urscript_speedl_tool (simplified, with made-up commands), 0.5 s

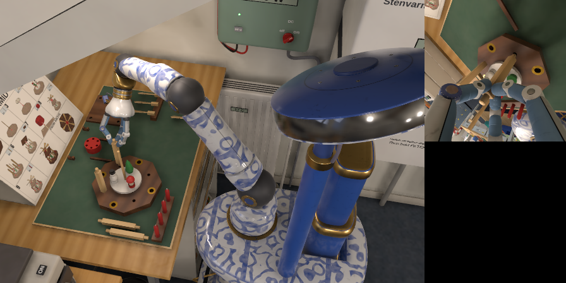R -312 1109 927, -19 84 -52, 95 28 11, 7, tips 0 -15 145, 4 0 140, -13 8 146. Base. Camera 2062, 0 77 64, 100 0 0

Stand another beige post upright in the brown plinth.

speedl(in_tool([0.008, 0.005, 0.015, -0.01, 0.00, 0.00]), a=5)
rq_move(255)
set_thumb([0.000, 0.000, 0.000])
set_index([0.000, 0.000, 0.000])
set_middle([0.000, 0.000, 0.000])
set_base([0.000, 0.000, 0.000])
